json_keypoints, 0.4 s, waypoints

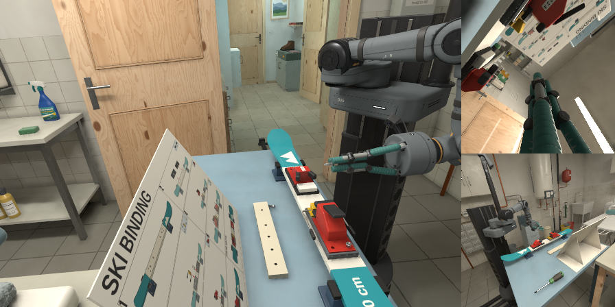R 465 175 164, 83 -55 -6, 55 83 2, 10. Base. Camera 960 476 471, -49 -75 -45, -81 58 -7
{"arm": {"points": [364.9, 240.9, 171.2, 456.6, 162.4, 163.6, 472.9, 187.0, 164.2]}, "base": [0.0, 0.0, 0.000]}

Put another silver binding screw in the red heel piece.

{"arm": {"points": [406.7, 261.9, 234.6, 492.0, 190.4, 188.8, 504.5, 205.4, 193.1]}, "base": [-0.1, -0.1, 0.000]}
